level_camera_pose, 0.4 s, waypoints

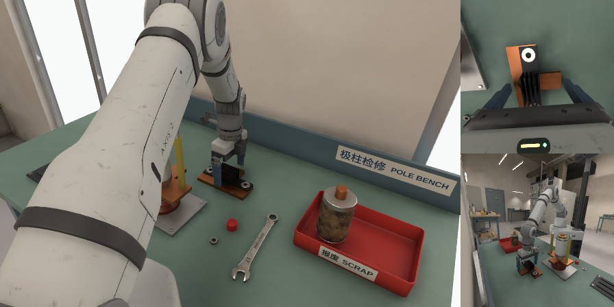R 1 559 731, 0 100 0, 56 0 83, 110. Base. Camera 594, 0 56 83, 100 0 0
R500640433500600500556500583110 B500500500

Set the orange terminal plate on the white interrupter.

R500645433500600500556500583110
